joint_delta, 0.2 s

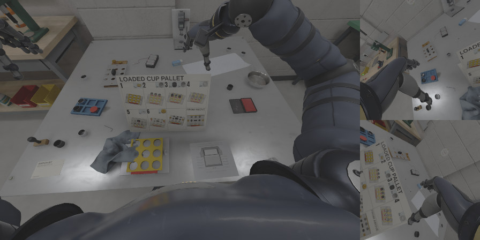R joints 81 48 -56 123 63 -87 35, 514 -152 1100, 22 -9 -97, 86 49 15, 96, tips 15 -12 123, 21 106 124, 4 106 125, -13 107 122, -28 104 102. L joints 67 52 -18 109 62 -115 29, 505 344 1154, 0 0 -100, -100 0 0, 96, tips 15 12 123, 21 -106 124, 4 -106 125, -13 -107 122, -28 -104 102. Torso joints 660. Base. Camera 117 -13 1356, 51 -10 -86, -19 -98 0

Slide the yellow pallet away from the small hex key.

R498492508491541464561500t500500500r500500500l500500500
